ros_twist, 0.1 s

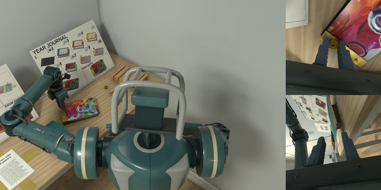R 294 166 64, 0 99 -17, 6 -17 -98, 34. L 468 426 40, 0 -1 -100, -69 -73 0, 19. Base. Camera -556 30 1071, 73 -1 -68, -1 -100 0

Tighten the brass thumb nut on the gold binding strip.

right_twist: {linear: {x: 0.000, y: 0.000, z: 0.000}, angular: {x: 0.00, y: 0.00, z: 0.00}}
right_gripper: {position: 0.034}
left_twist: {linear: {x: 0.004, y: 0.000, z: 0.000}, angular: {x: 0.00, y: -0.02, z: -0.44}}
left_gripper: {position: 0.000}
cmd_vel: {linear: {x: 0.000, y: 0.000}, angular: {z: 0.00}}
